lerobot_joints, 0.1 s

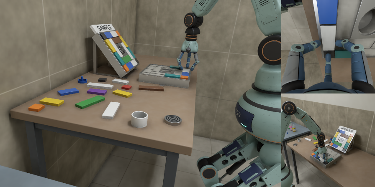R joints 50 14 123 6 34 -5, 228 -320 66, -3 -8 -100, 65 -76 4, 45, tips 0 -31 147, 27 16 147, -26 15 146. Torso joints 214. Base. Camera 556 819 328, -6 -93 -36, -100 4 6
{"j1.pos": 49.8, "j2.pos": 14.4, "j3.pos": 122.6, "j4.pos": 6.1, "j5.pos": 34.4, "j6.pos": -4.9, "grip.pos": 32, "thumb_x.pos": 0.0, "thumb_y.pos": -30.9, "thumb_z.pos": 146.6, "index_x.pos": 27.3, "index_y.pos": 15.6, "index_z.pos": 146.8, "middle_x.pos": -25.6, "middle_y.pos": 15.3, "middle_z.pos": 146.1, "t1.pos": 213.6, "forward.pos": 0.0, "left.pos": 0.0, "turn_left.pos": 0.0}

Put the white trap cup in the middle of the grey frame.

{"j1.pos": 51.2, "j2.pos": 13.3, "j3.pos": 121.0, "j4.pos": 11.9, "j5.pos": 39.8, "j6.pos": -10.6, "grip.pos": 32, "thumb_x.pos": 0.0, "thumb_y.pos": -31.1, "thumb_z.pos": 146.6, "index_x.pos": 26.9, "index_y.pos": 15.3, "index_z.pos": 146.8, "middle_x.pos": -27.2, "middle_y.pos": 16.1, "middle_z.pos": 147.0, "t1.pos": 213.6, "forward.pos": 0.0, "left.pos": 0.0, "turn_left.pos": 0.0}
